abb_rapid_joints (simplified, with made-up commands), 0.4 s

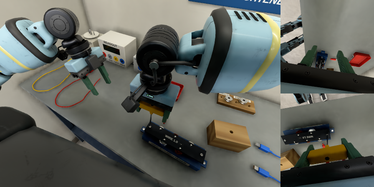R joints 127 3 -95 100 -78 84 -79, 380 69 151, 0 -1 -100, 9 100 -1, 75. L joints 83 61 -44 117 100 -99 -48, 419 270 156, -7 -34 -94, 98 -18 -1, 56. Torso joints 429. Base. Camera 174 28 484, 61 23 -76, 36 -93 0
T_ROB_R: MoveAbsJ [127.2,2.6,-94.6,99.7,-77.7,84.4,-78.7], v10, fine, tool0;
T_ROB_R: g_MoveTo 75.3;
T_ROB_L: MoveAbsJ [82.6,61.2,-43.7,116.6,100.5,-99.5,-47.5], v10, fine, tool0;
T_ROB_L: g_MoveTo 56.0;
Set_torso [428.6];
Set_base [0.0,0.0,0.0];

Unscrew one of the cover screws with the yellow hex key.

T_ROB_R: MoveAbsJ [131.4,2.4,-98.8,99.9,-73.7,79.6,-24.3], v50, fine, tool0;
T_ROB_R: g_MoveTo 63.6;
T_ROB_L: MoveAbsJ [82.5,61.2,-43.7,116.6,100.4,-99.4,-47.5], v10, fine, tool0;
Set_base [-0.1,0.0,0.0];
